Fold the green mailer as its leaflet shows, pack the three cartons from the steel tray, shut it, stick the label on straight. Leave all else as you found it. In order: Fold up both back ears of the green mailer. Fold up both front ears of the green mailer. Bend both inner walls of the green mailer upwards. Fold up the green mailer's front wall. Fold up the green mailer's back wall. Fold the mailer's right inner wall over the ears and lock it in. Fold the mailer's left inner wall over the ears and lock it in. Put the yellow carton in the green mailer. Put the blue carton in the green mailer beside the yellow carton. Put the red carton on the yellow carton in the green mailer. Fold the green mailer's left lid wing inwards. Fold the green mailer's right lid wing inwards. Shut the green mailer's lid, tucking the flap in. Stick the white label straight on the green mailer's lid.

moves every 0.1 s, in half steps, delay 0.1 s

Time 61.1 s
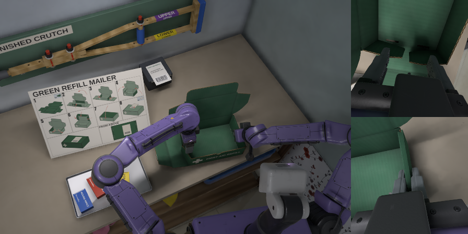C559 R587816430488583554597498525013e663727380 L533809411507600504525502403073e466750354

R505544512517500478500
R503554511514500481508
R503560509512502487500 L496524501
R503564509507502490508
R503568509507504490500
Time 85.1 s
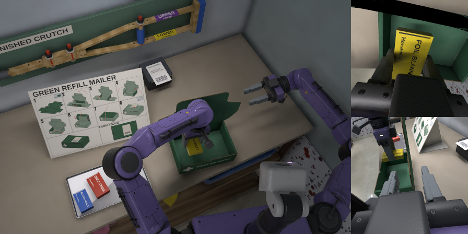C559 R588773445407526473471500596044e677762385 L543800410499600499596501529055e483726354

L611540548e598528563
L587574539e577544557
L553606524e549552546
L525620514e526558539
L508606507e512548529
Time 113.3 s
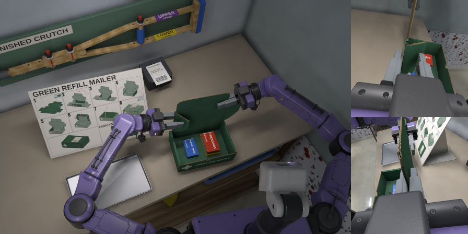C559 R559773435407526473472499596007e669761390 L526785424593526528529500404030e446771329

hold
hold
L500500500
L500500500500500500492
L500500500500500500492
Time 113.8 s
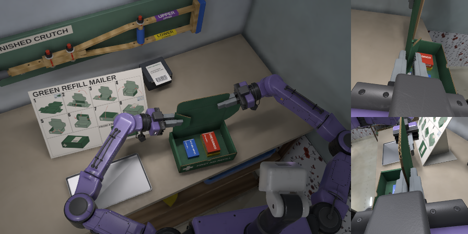C559 R559773435408526472471499596006e668761390 L525785424593526528528500404008e446771330

hold
L500500500500498500500
hold
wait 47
R500500500498502499524
hold
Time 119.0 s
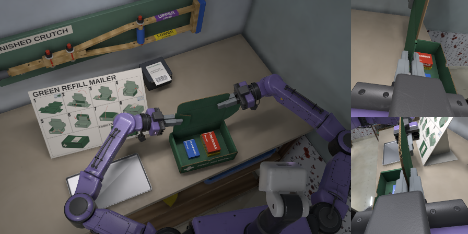C559 R559773435408526472471499596006e668761390 L526785424593526527528500404008e446771330

hold
hold
R521500506
R559500518
R596500529500500500496e535508481
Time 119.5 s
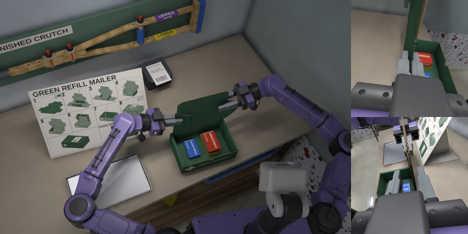C559 R560773435407526472471500596031e670761389 L525785424593526528529500404007e446771330

R621500536e540510477
R626502540500500500497e535514479
R624506546
R596524556500500500492
R553548572
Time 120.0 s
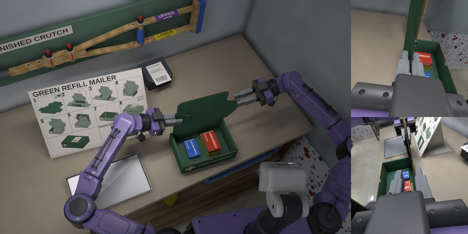C559 R582773442407526472472500596015e676763385 L525785424593526528529500404007e446771330

R513556567
R494544548
hold
R496508507
hold
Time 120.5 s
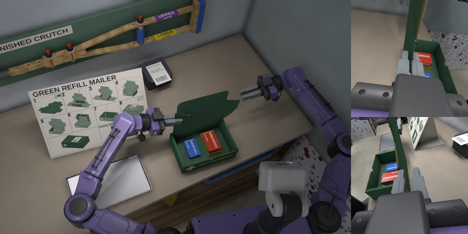C559 R586781452407525472471500596015e669766390 L525785424593526528529500404007e446771330

hold
hold
hold
R481500494
R466500488
R466500475
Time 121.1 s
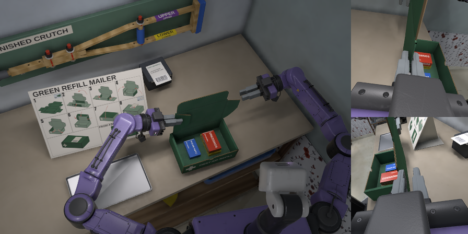C559 R584781452407526472471500596015e669766390 L525785424593526528529500404007e446771329

R479500465
R494500457
R502500452500500500506
R490498451
R472498454500498500536
